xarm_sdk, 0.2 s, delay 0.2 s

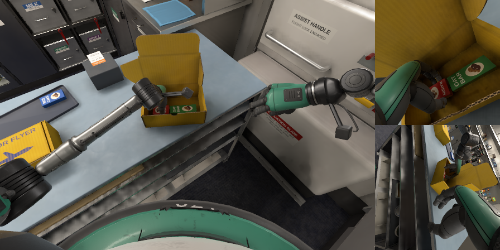R 429 -211 107, 34 9 -93, -4 100 9, 39, tips 15 20 124, 24 74 126, 6 74 125, -10 40 66, -22 39 60. L 486 125 26, 0 0 -100, -99 -15 0, 38, tips 14 -19 125, 24 -72 125, 6 -72 126, -10 -43 56, -22 -42 51. Base. Head 4 56. Camera 82 4 557, 54 4 -84, 7 -100 0
right.set_servo_cartesian([428.6, -211.2, 107.4, 174.7, 20.3, -179.6])
right.set_gripper_position(349)
right.move_thumb(15.2, 19.6, 124.2)
right.move_index(23.8, 74.0, 125.6)
right.move_middle(6.5, 74.0, 125.4)
right.move_ring(-9.6, 40.2, 65.9)
right.move_little(-21.6, 39.2, 59.6)
left.set_servo_cartesian([486.1, 125.0, 25.8, 180.0, -0.2, -81.1])
left.set_gripper_position(333)
left.move_thumb(13.8, -19.1, 124.6)
left.move_index(23.7, -71.6, 125.0)
left.move_middle(6.3, -71.9, 125.7)
left.move_ring(-10.0, -43.2, 56.0)
left.move_little(-22.1, -42.2, 50.7)
base.move(0.0, 0.0, 0.0)
head.move(3.8, 56.0)

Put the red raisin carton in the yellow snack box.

right.set_servo_cartesian([428.7, -211.1, 107.3, 174.7, 20.3, -179.6])
right.set_gripper_position(352)
right.move_thumb(15.5, 19.9, 124.2)
right.move_index(23.7, 74.1, 125.6)
right.move_middle(6.5, 74.1, 125.4)
right.move_ring(-9.6, 40.2, 66.1)
right.move_little(-20.6, 38.8, 59.7)
left.set_servo_cartesian([485.8, 125.9, 21.5, 180.1, -0.2, -81.1])
left.set_gripper_position(362)
left.move_thumb(13.9, -16.8, 124.6)
left.move_index(23.7, -72.6, 125.0)
left.move_middle(6.3, -73.4, 125.7)
left.move_ring(-10.2, -43.0, 55.8)
left.move_little(-21.7, -42.2, 50.6)
base.move(0.0, 0.1, 0.0)
